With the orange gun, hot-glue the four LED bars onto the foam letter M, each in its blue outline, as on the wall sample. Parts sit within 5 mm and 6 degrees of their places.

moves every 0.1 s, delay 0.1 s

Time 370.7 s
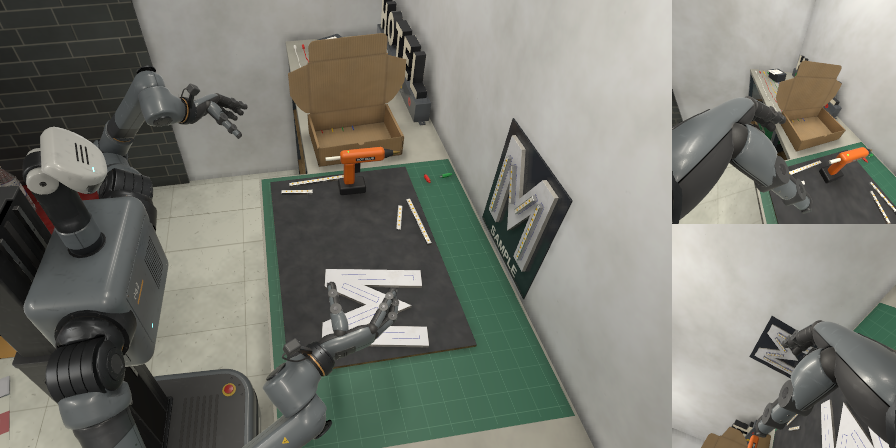C548 R510692379515485598599504485096t517487622i529606624m506607625r482607621e415744294 L434683510577564503507497400096t517513622i529394624m506393625r482393621e338712507

hold
R500498500 L500498500
R500492500e500493500 L500492500e500493500
R500485500e499485500 L500485500e499485499
R499479500e500479500 L500479500e500479500
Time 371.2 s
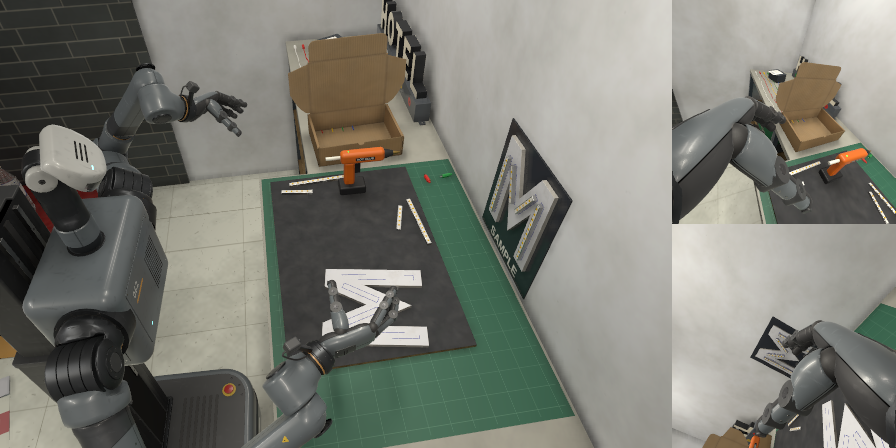C548 R510691379515485598599504485096t517487622i529606624m506607625r482607621e415743294 L434682510577564503507497400096t517513622i529394624m506393625r482393621e338711508

R499475500e502477499 L499475500e502476502
R500475500e502477499 L500475500e502476502
R501477500e501477499 L500477500e501477501
R500478500e501478499 L500478500e501478501
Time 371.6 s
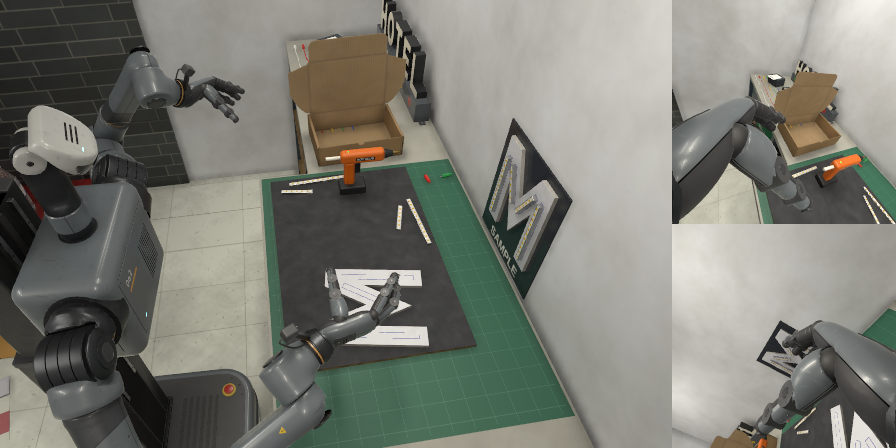C548 R510680379515485598599504485096t517487622i529606624m506607625r482607621e416733294 L434670511577564503507497400096t517513622i529394624m506393625r482393621e339701508

R500480500e500480500 L500480499e500480500
R500480500e500481500 L500481499e500481500
R500481500e499481500 L500481500e499481499
R500480500e499480500 L500480500e500480499
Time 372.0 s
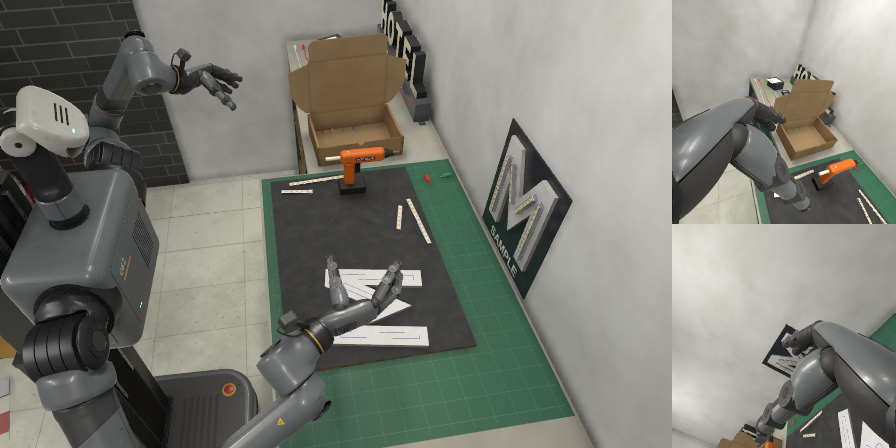C548 R510670379515485598599504485096t517487622i529606624m506607625r482607621e416724293 L434661510577564503507497400096t517513622i529394624m506393625r482393621e339692509

R500480500e499479500 L500480500e500480500
R500481500e498480501 L500482500e499481498
R500488500e496485502 L500487500e496486496
R500495500
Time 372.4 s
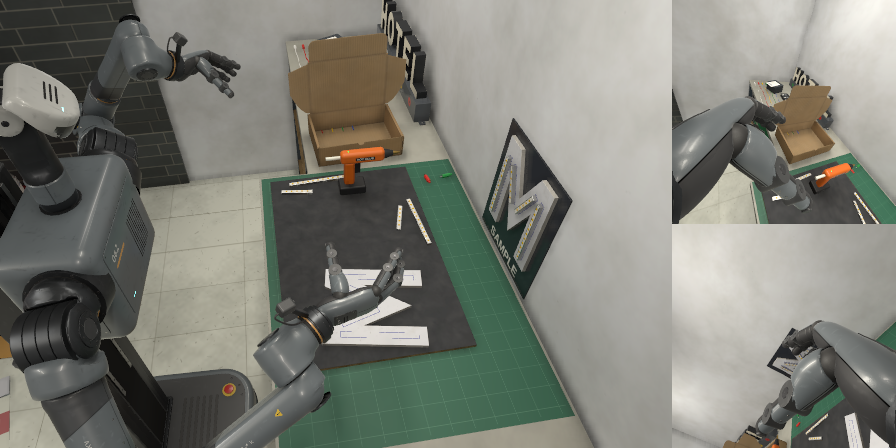C548 R510662379515485598599504485096t517487622i529606624m506607625r482607621e416715294 L434653510577564503507497400096t517513622i529394624m506393625r482393621e339683508

hold
R500500500
hold
hold
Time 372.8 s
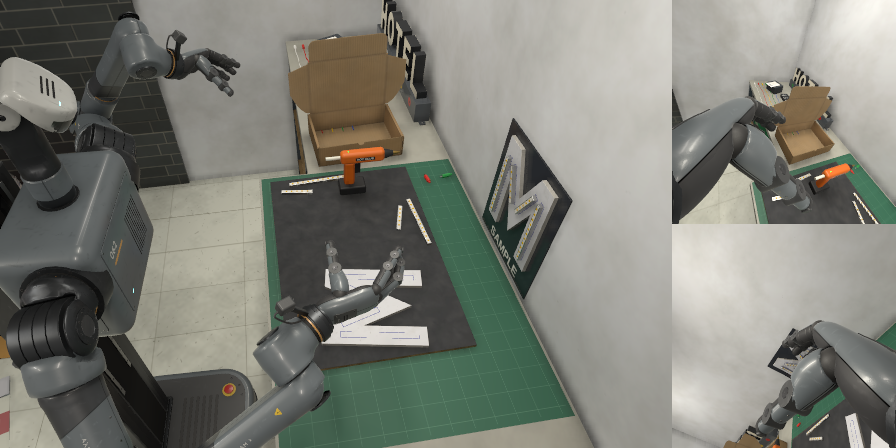C548 R510662379515485598599504485096t517487622i529606624m506607625r482607621e415714294 L434653510577564503507497400096t517513622i529394624m506393625r482393621e338682507

hold
B500500505
B500500514
B500500525
L499500501 B500500535
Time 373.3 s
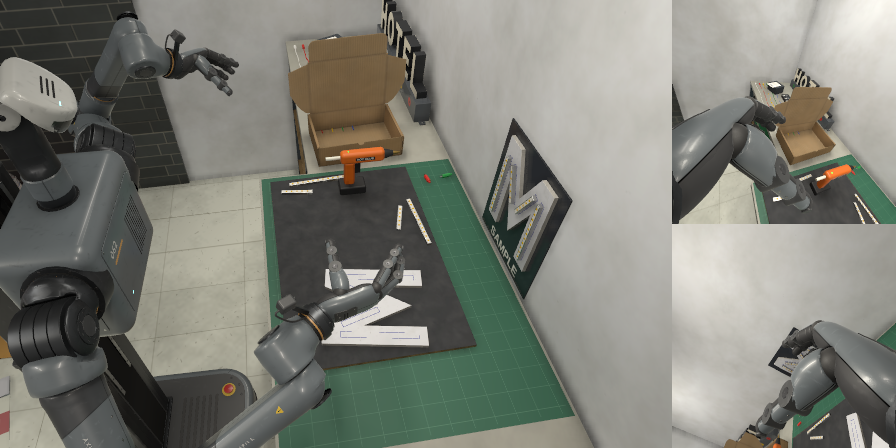C548 R510662381514485598599504487096t517487622i529606624m506607625r482607621e417714295 L433653511577564504508497400096t517513622i529394624m506393625r482393621e336682507

B500500544
R499500502 B500500551
L499500500 B500500558
R500499501 L499500500 B500500564
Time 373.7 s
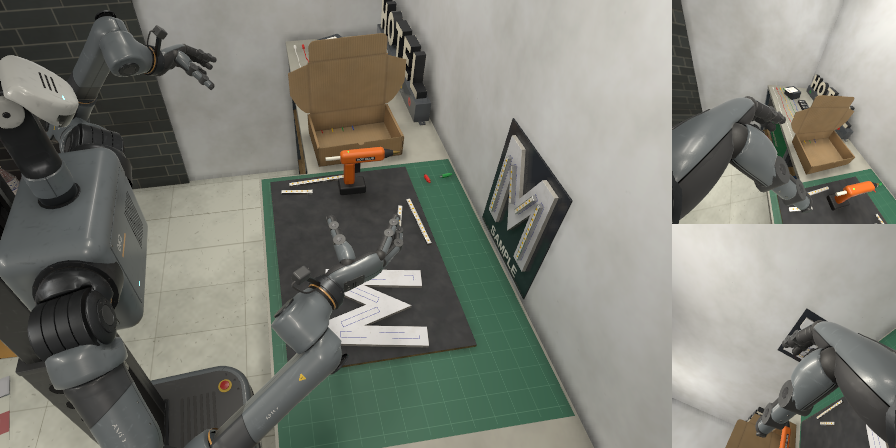C548 R511662399501485599600504499096t517487622i529606624m506607625r482607621e429714302 L417653519576564514521497402096t517513622i529394624m506393625r482393621e322682502

B500500570
L499499501 B500500575
B500500579
L499500500 B500500580
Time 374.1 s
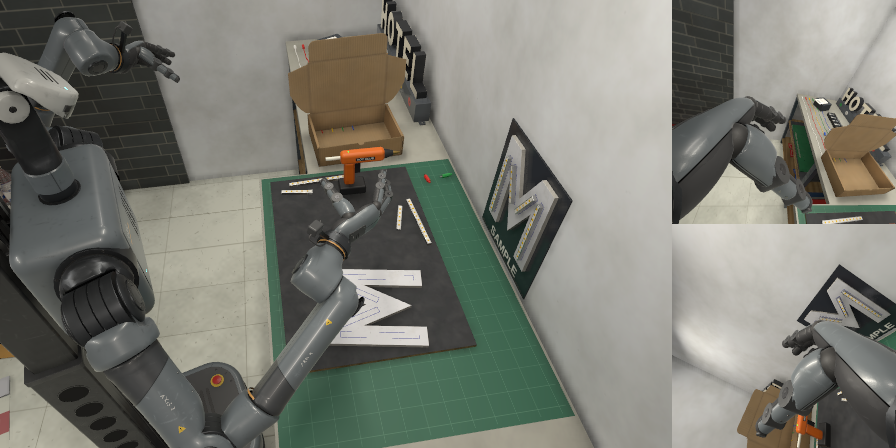C548 R507662425484485598598504517096t517487622i529606623m506607625r482607621e446714316 L394653525572564527538497407096t517513622i529394624m506393625r482393621e300682490

B500500581
R500500500 B500500582
B500500580
B500500576
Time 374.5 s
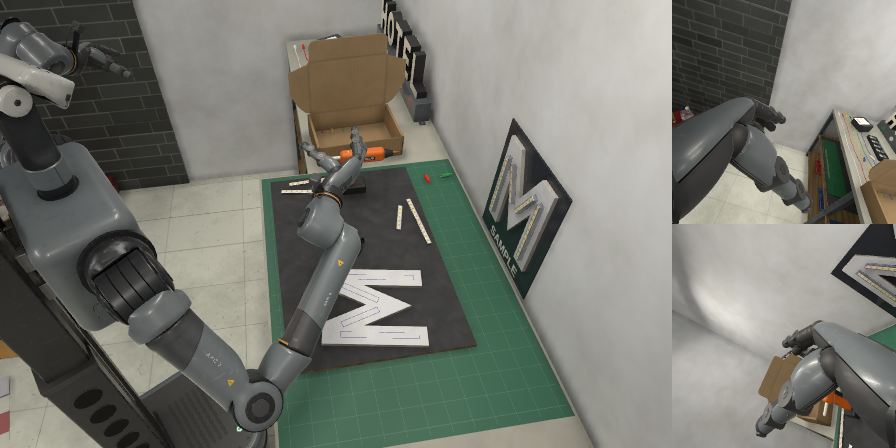C548 R493662462458485589590504543096t517487622i529606623m506607625r482607621e462714338 L356653528562564546562497421096t517513622i529394623m506393625r482393621e279682471

B500500572
B500500567
B500500561
R501500499 B500500554
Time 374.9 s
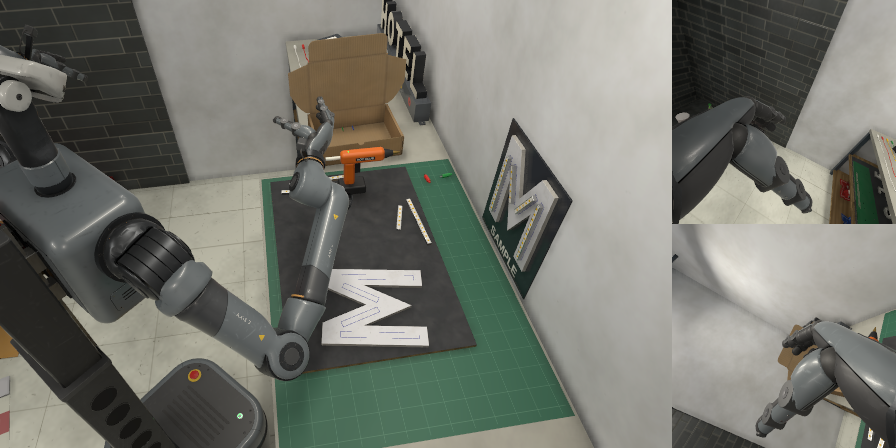C548 R477662485441485580580504560096t517487622i529606623m506607625r482607621e472714360 L330653523552564557576497435096t517513622i529394624m506393625r482393621e264682449

B500500546
R501500499 L501499500 B500500537
B500500527
R501500499 L502500500 B500500519
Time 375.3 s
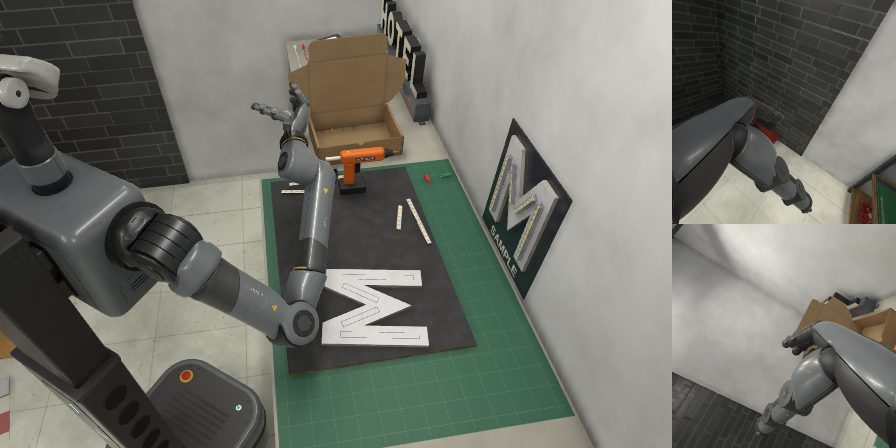C548 R460662502429485569569504572096t517487622i529606624m506607625r482607621e476714375 L309653515542564565586497448096t517513622i529394623m506393625r482393621e256682434

B500500509
R501500499 B506500502
B519500499
L502500503 B535500499
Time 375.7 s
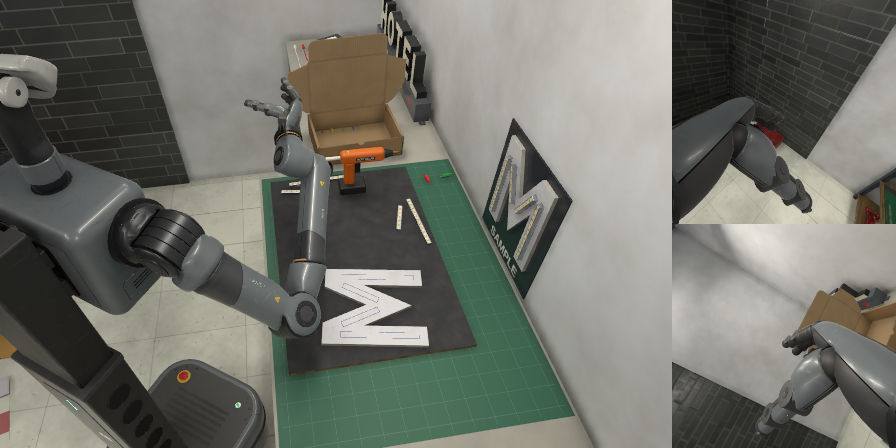C548 R456661505426485566566504575096t517487622i529606624m506607625r482607621e476714380 L305652513539563567587497452096t517513622i529394623m506393625r482393621e255682431

B547500499
B551500499
B549500500
B539500500
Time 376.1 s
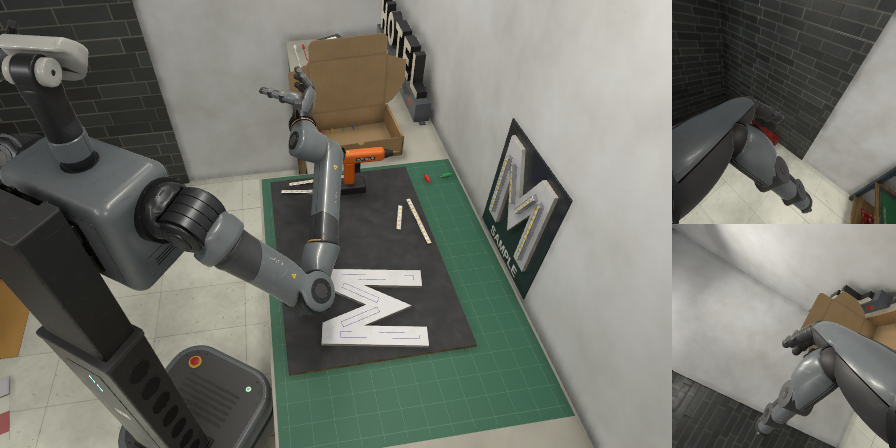C548 R465662522426485566566504575096t517487622i529606623m506607625r482607621e485714396 L314653530539564566587497452096t517513622i529394623m506393625r482393621e263682447

B524500500
hold
hold
hold
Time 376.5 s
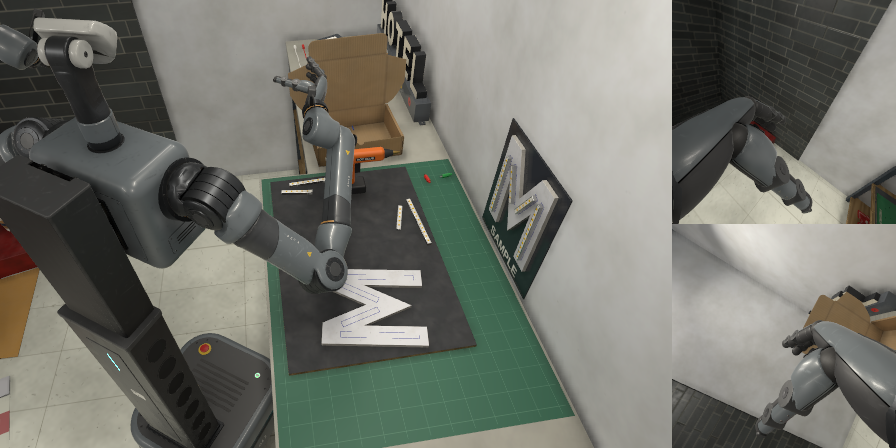C548 R471662533426485566566504575096t517487622i529606623m506607625r482607621e490714406 L319653541539564566587497452096t517513622i529394623m506393625r482393621e269681458

hold
hold
hold
Lm500504500
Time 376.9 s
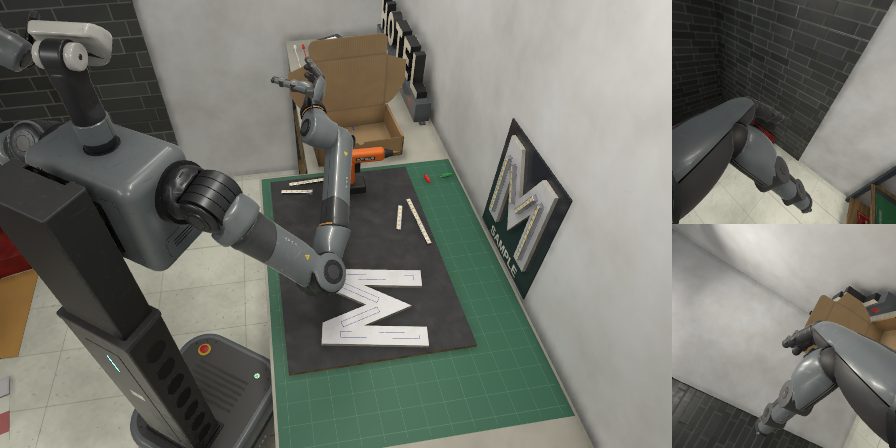C548 R470662532426485566566504575096t517487622i529606623m506607625r482607621e490714406 L319652540539564566587497451096t517513622i529394623m506393625r482393621e268682457

Lm500524498r501516502
Lm500550481r504543493
Li500501500m500554458r505561466
Lm500533458r503546449
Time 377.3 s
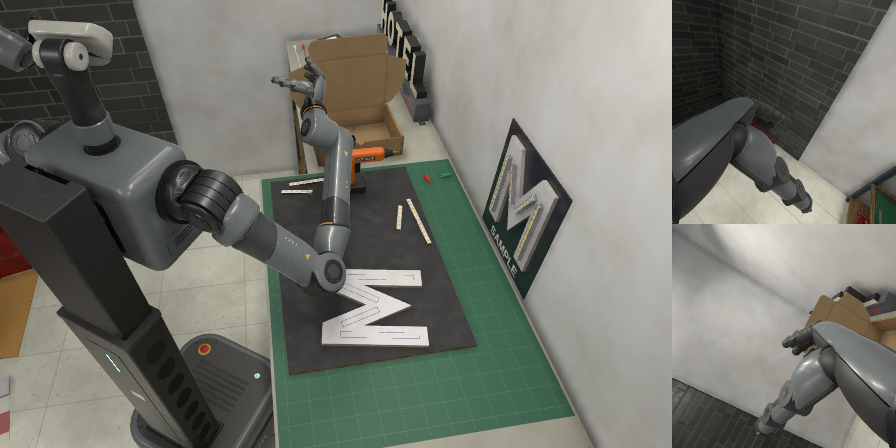C548 R470662532426485566566504575096t517487622i529606623m506607625r482607621e490714406 L319652539539564566587497451094t517513622i529394623m506411624r483404622e268682458

Lm500512475
hold
Lm500501495r500501493
Rt500501501i500499501m500498500r500498500 Lt500499500i499504501r500500495
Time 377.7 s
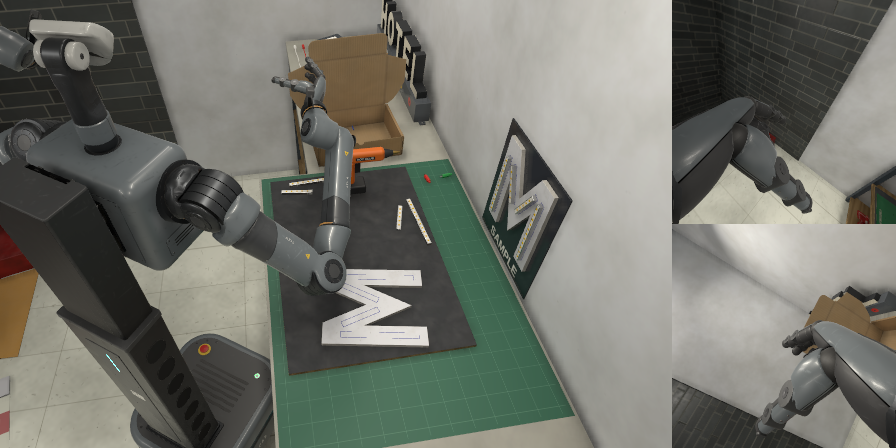C548 R470662532426485566566504575096t517487622i529606623m506607625r482607621e490714406 L319652540539564566587497452071t517513622i529395624m506456579r487460572e268682458

R508508501498502499500t500507502i499493501m500493500r501493500 L496497508499502502500t500493502i499512502
R517518501495504499500t500511501i499492501m500488500r501488500 L491494518497505505500t500488502i499516499
R523528499493506498500t500509501i499493500m500489500r501490500 L485491529495506507500t500486501i499513495
R526536496491508496500t500505500i499495500m500495500r500495500 L480488538495507507500i499511489
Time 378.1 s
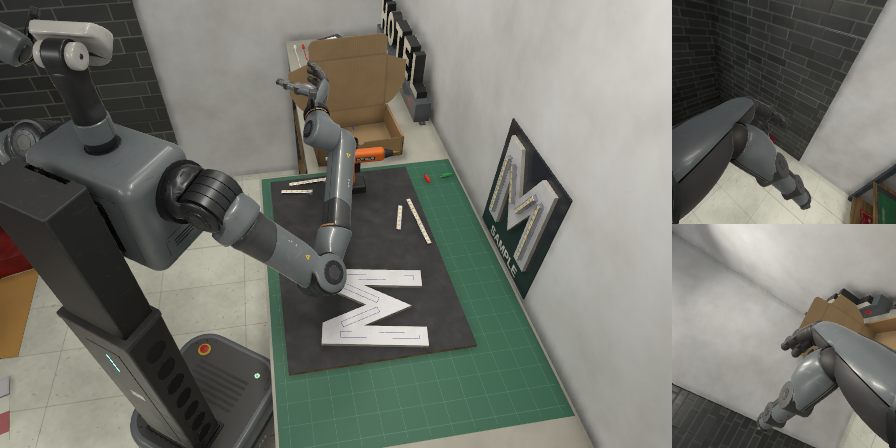C548 R474665532428488569568506573089t517494624i528599625m506600625r483599621e490713404 L317651543539566564586499448059t517507623i528407625m506456575r487460567e268679459

R525540492490510495500t500502500i500498500r500498500 L478486542495507507500i499511486
R523541489490510495500t500509501i500495501m500497500 L478486542496507507500t500497495i499511490
R522542486491509495500t500502500i500498500m500499500r500499500e492501476 L478485543496507507500t500492490i499510495
R521542484492509494500 L479486541496507507500t500489485i499509499
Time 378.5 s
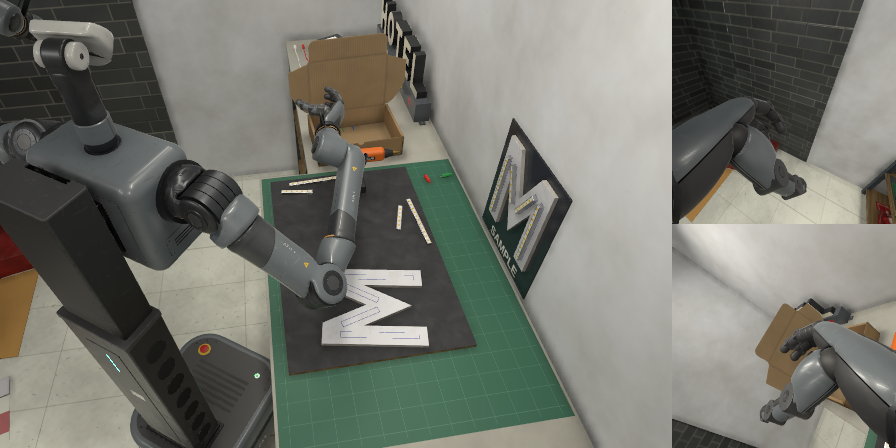C548 R483680530437500577577510563079t517499624i528595625m506594625r483594621e490711394 L309647558538575555580502441041t517497623i527422611m506456575r487460567e267669467

R520542483493510493500 L483489533496506507500t500490488i499505500
R520541482494510493500 L488492524497505506500t500491493i500504500
R520540480495510492500t500499500 L494495512499503504500t500490498
R520540479496511491500 L498498503t500495500
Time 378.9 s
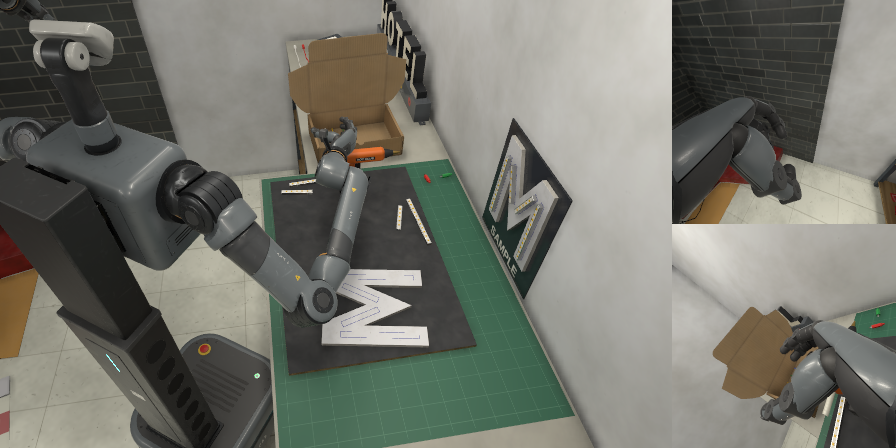C548 R494702522451516586587508548075t517501624i528593625m506593625r483593621e484713384 L300642575535582545573506432022t517483608i526432609m506456575r487460567e268660475

R520540478498512491500 Lt500497500
R520540479500512490500 Lt500498500
R519540481502513489500 Lt500497500
R518540484503513490500 Lt500499499i500502499m500500499
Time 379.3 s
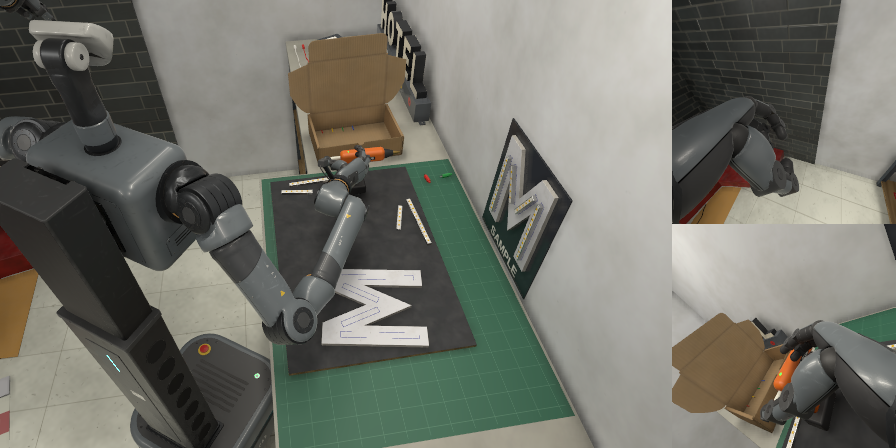C548 R504719513470525592595497532076t517500624i528593625m506593625r483593621e473717376 L300641575534583544572507431015t517476608i526434609m506456575r487460567e268659475

R514543492503511491500 Li500501500
R509544503503509493500 Lt500499499i500501499
R503537512502506496500 Lt500499500i500499500
R499527516e498509520 Lm500500501
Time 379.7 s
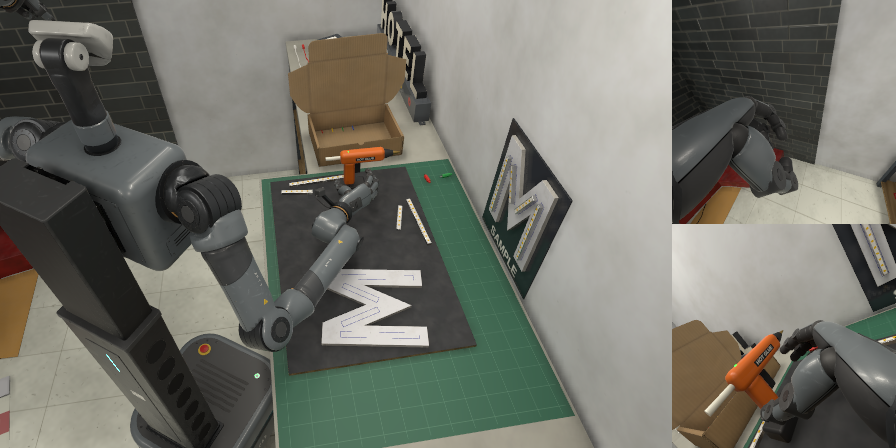C548 R511737510489523597597482515076t517500624i528593625m506593625r483593621e460724379 L300641575534583545572507431012t517475607i526435608m506456574r487460567e268659475

R499514512e504503512 Li500499501
hold
R500500500 L500499499
hold
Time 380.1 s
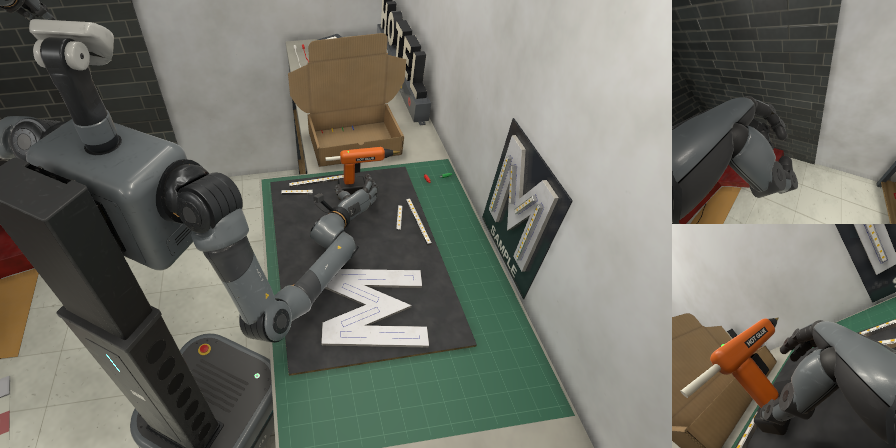C548 R511745515491522597597481513076t517500624i528593625m506593625r483593621e460727385 L300641576534583545572507431012t518474607i526434609m506456575r487460567e268659475

hold
R498501511501500500500
R496503524502499500500t500501500i500498500m500498500r500499500
R496504529t500505500i499494500m500495500r500495500
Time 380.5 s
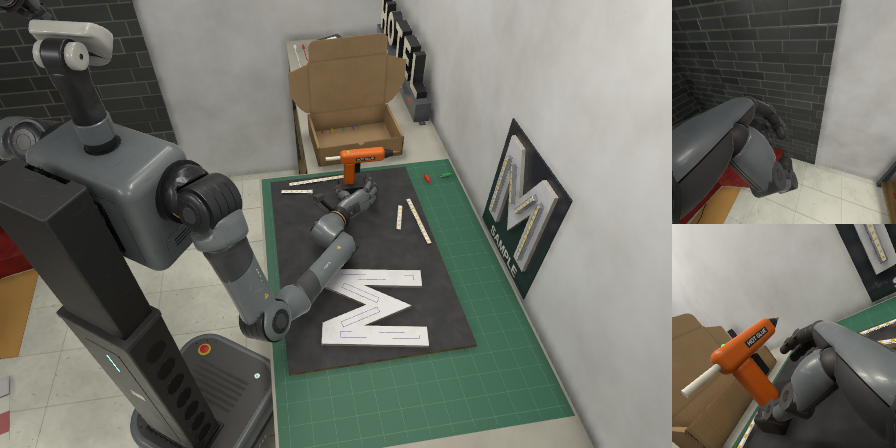C548 R510745516491522597597481513076t517500624i528593625m506593625r483593621e459727387 L300641575534583545572507431012t518474607i526434609m506456575r487460567e268659475

R497505528m500495500
R498503518t500505500i499494500m500495500r500495500
R498501507t500505500i499495500m500495500r500495500
Ri500499500m500495500r500495500
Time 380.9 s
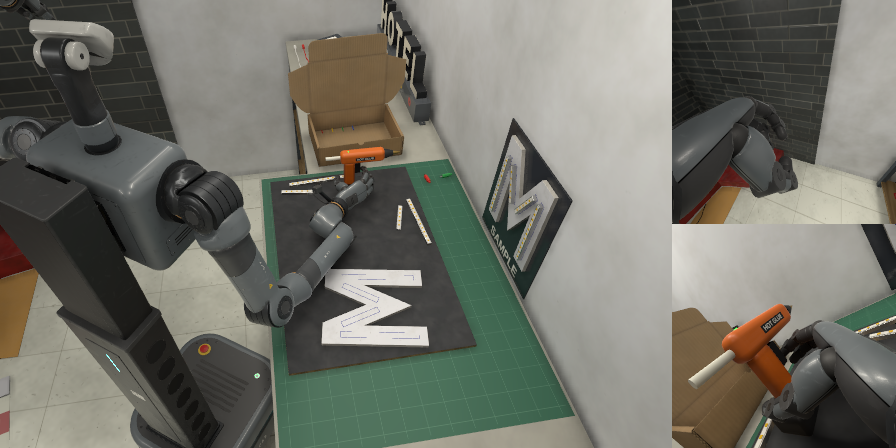C548 R509747528490521597597481514066t517505624i527587625m506588625r484588621e460730396 L300641576534583545572507431012t518474607i526434609m506456575r487460567e268659475

R500500499t500504500m500495500r500495500
Rt500504500m500495500r500495500
Rt500504500m500495500r500495500
Rt500504500m500495500r500495500
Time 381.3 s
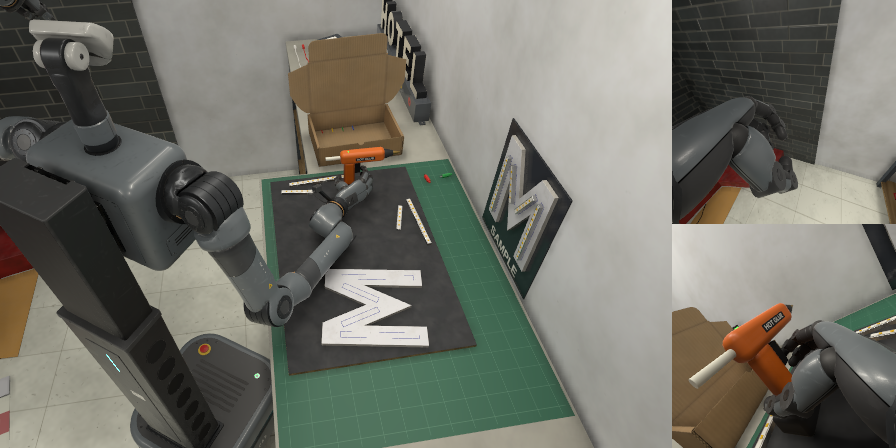C548 R509747528490521597597481514059t517509624i527587625m506582625r484583621e460730397 L300641575534583545572507431012t518474607i526434609m506456575r487460567e268659475

Rt500504500m500495500r500495500
Rt500504500m500495500r500495500
Rt500504500m500495500r500495500
Rt500504500m500495500r500495500
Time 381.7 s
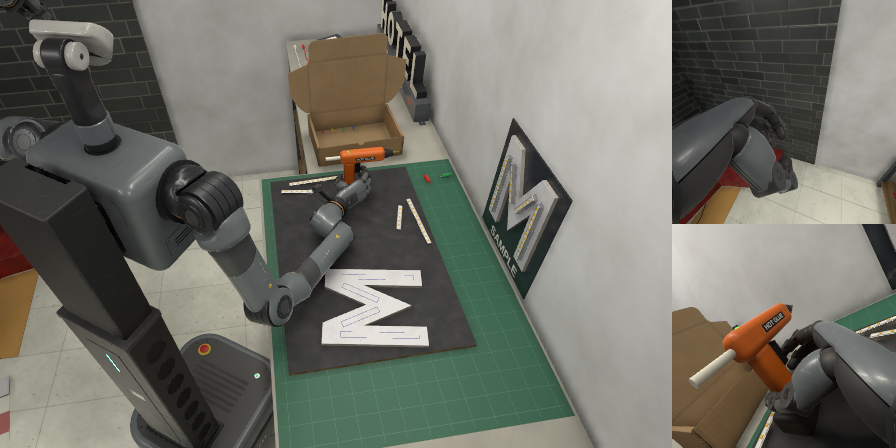C548 R509747528490521597597481514051t517514624i527587625m506576625r485576621e460730397 L300641576534583545572507431012t518474607i526434609m506456575r487460567e268659475

Rt500504500m500495500r500495500
Rt500499500m500495500r500495500
Rm500495500r500495500
Rm500495500r500495500
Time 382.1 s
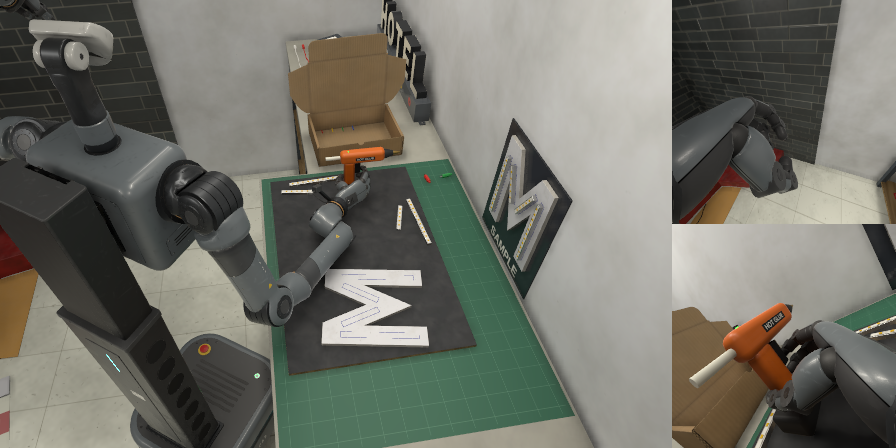C548 R509747528490521597597481514044t517517624i527587625m506569625r485570621e460730397 L300641576534583545572507431012t518474607i526434609m506456575r487460567e268659475

Rm500495500r500495500
Rm500495500r500495500
Rt500502500m500499500r500503500
Rt500507499i500496500m500499499r499507500
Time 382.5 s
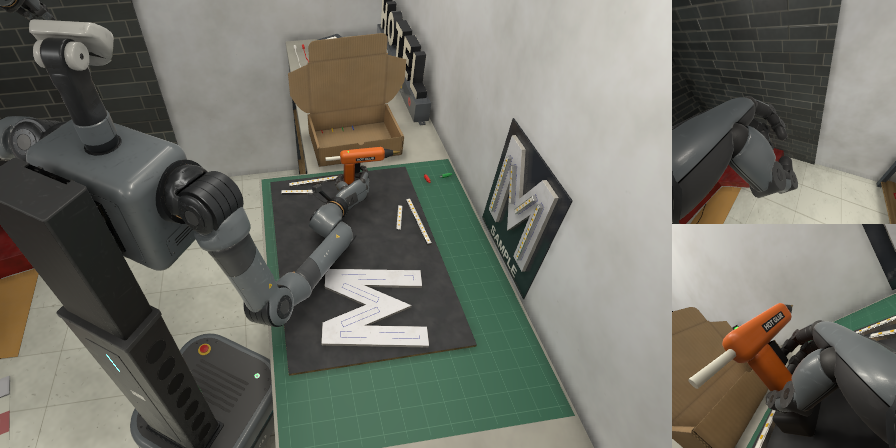C548 R509747528490521597597481514043t517516624i527587625m506564625r486563621e460730397 L300641576534583545572507431012t518474607i526434609m506456575r487460567e268659475

Rt500511498i500494500m500498498
Rm500497498
Rt500507499m500497499
Rt501508499
